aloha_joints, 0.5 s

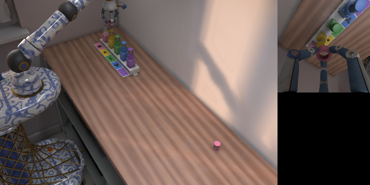R joints -9 59 34 33 -28 93 -166, 650 195 219, -1 1 -100, -98 -22 1, 32, tips 0 -23 146, 21 12 146, -21 12 146. Torso joints 576. Base. Camera -34 -1235 1110, 39 62 -69, 85 -52 1
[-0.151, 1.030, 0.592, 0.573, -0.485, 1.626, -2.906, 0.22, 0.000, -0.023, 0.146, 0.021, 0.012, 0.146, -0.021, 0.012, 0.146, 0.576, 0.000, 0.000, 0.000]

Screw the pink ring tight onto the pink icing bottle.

[-0.145, 1.024, 0.593, 0.583, -0.483, 1.622, -2.906, 0.12, 0.000, -0.002, 0.135, -0.006, -0.004, 0.129, 0.007, -0.002, 0.130, 0.575, -0.001, 0.076, 0.001]
